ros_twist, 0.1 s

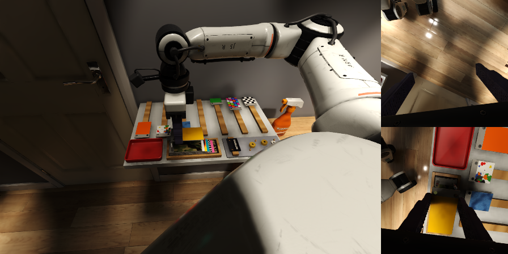R 403 -234 100, 1 0 -100, 80 -60 0, 55. L 405 245 254, 0 0 -100, 0 100 0, 128. Base. Head -40 46. Camera 131 -52 460, 53 -45 -72, -65 -76 0

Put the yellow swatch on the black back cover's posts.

right_twist: {linear: {x: 0.018, y: 0.028, z: -0.026}, angular: {x: 0.00, y: 0.00, z: 0.00}}
right_gripper: {position: 0.044}
left_twist: {linear: {x: 0.000, y: 0.000, z: 0.000}, angular: {x: 0.00, y: 0.00, z: 0.00}}
left_gripper: {position: 0.128}
cmd_vel: {linear: {x: 0.000, y: 0.000}, angular: {z: 0.00}}
head: {pan: 0.00, tilt: 0.00}
